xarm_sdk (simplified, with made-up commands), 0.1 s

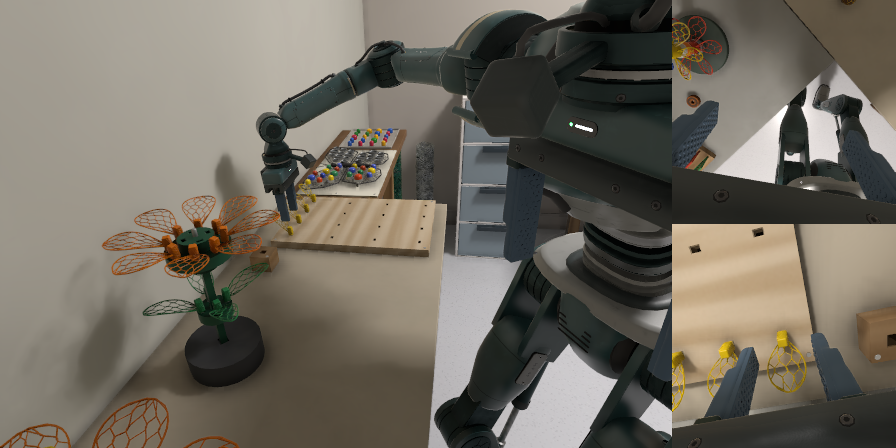R 376 -546 71, -5 2 -100, 52 85 -1, 48. L 312 236 345, 0 0 -100, -1 -100 0, 110. Base. Camera 512 404 518, -23 -86 -46, -95 30 -9
right.set_servo_cartesian([376.2, -545.6, 71.0, -179.4, -3.2, 148.3])
right.set_gripper_position(367)
left.set_servo_cartesian([311.9, 236.0, 344.8, 179.8, -0.1, -0.4])
left.set_gripper_position(850)
base.move(0.0, 0.0, 0.0)

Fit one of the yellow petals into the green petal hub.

right.set_servo_cartesian([376.2, -545.6, 63.0, -179.5, -2.9, 148.3])
base.move(-0.3, -0.1, 0.0)
